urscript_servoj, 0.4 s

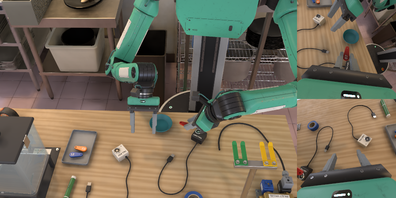R joints 26 25 -23 118 -160 91 29, 627 -212 75, 65 8 -76, 8 -100 -3, 66. L joints 64 19 -61 85 -88 82 -51, 597 -49 105, -20 -58 -79, -95 32 0, 21. Torso joints 642. Camera 1328 -18 1005, -67 -16 -73, -19 98 -4
servoj([0.4535, 0.4356, -0.3987, 2.0610, -2.7957, 1.5938, 0.5000]) # right
rq_move(102) # right
servoj([1.1108, 0.3243, -1.0651, 1.4822, -1.5347, 1.4229, -0.8823]) # left
rq_move(207) # left
set_torso([0.642])

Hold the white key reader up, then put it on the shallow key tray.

servoj([0.5979, 0.5293, -0.6041, 1.9914, -2.8668, 1.6738, 0.8880]) # right
servoj([1.1190, 0.3097, -1.0664, 1.4749, -1.5610, 1.3957, -0.8169]) # left
rq_move(255) # left
set_torso([0.640])
